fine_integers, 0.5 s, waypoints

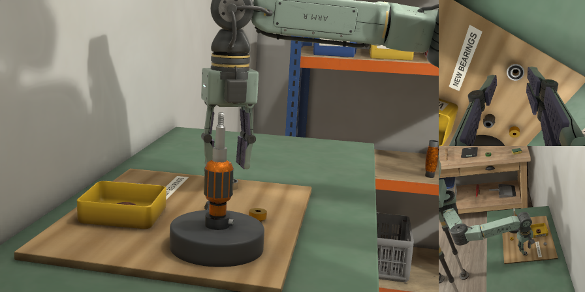R 711 -295 889, 0 1 -100, -88 -47 0, 46. Camera 502 691 1160, 21 -95 -24, -97 -23 3
71097,-29523,88879,-26870,16170,56,4593

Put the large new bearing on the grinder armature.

70685,-30150,87661,-26901,16196,84,4593
